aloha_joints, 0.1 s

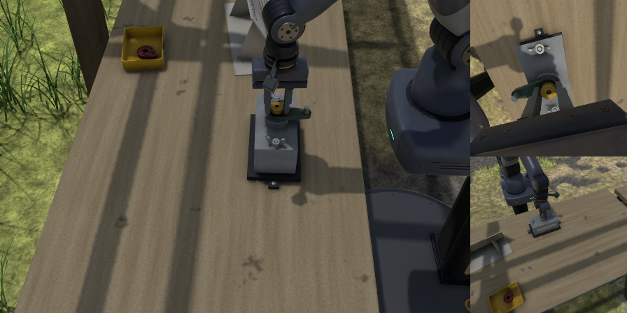R joints -14 30 101 -1 49 100, 439 90 134, 1 -1 -100, 100 7 1, 29. Torso joints 564. Base. Camera 471 964 958, 5 -66 -75, -100 -6 -1
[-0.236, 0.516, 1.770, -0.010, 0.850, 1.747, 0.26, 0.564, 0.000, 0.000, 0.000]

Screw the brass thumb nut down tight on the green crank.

[-0.234, 0.515, 1.770, 0.000, 0.851, 1.887, 0.00, 0.564, 0.000, 0.000, 0.000]
